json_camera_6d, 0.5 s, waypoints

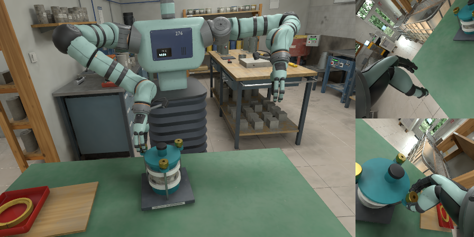R -119 97 762, 6 91 42, -21 42 -88, 25, tips 9 19 104, 22 55 105, 7 59 106. L 347 -82 773, 7 90 42, 18 -43 89, 56, tips 13 -5 105, 21 -73 106, 6 -73 105. Base. Camera 574, -7 -91 -42
{"right": {"position": [-0.119, 0.097, 0.762], "rotation": [0.975, 0.035, -0.220, -0.214, 0.418, -0.883], "gripper": 0.025, "thumb": [0.009, 0.019, 0.104], "index": [0.022, 0.055, 0.105], "middle": [0.007, 0.059, 0.106]}, "left": {"position": [0.347, -0.082, 0.773], "rotation": [-0.981, -0.015, 0.191, 0.180, -0.426, 0.887], "gripper": 0.056, "thumb": [0.013, -0.005, 0.105], "index": [0.021, -0.073, 0.106], "middle": [0.006, -0.073, 0.105]}, "base": [0.000, 0.000, 0.000]}

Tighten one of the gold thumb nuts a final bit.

{"right": {"position": [-0.119, 0.098, 0.763], "rotation": [0.974, 0.037, -0.223, -0.218, 0.419, -0.881], "gripper": 0.034, "thumb": [0.012, 0.016, 0.104], "index": [0.021, 0.062, 0.105], "middle": [0.006, 0.063, 0.106]}, "left": {"position": [0.346, -0.082, 0.773], "rotation": [-0.981, -0.015, 0.192, 0.180, -0.425, 0.887], "gripper": 0.056, "thumb": [0.013, -0.005, 0.105], "index": [0.021, -0.073, 0.106], "middle": [0.006, -0.073, 0.105]}, "base": [0.000, 0.000, 0.000]}
